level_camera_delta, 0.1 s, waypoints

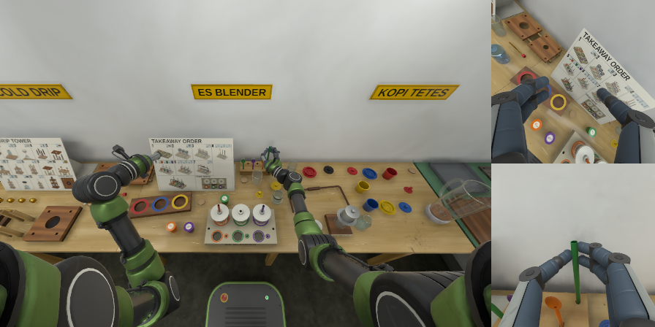R 127 732 670, -9 7 99, 100 -1 9, 5, tips 0 -8 145, 12 13 147, -12 13 146. L -364 530 412, -25 73 64, 77 -25 59, 71, tips 0 45 145, 12 -44 146, -12 -44 146. Base. Head 0 52. Camera 896, 0 79 62, 100 0 0

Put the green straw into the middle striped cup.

R500450500501500500495t500508497i500492497m500494498 L500500500499500500501t500501500i500500500m500500500 B500500500 E501501
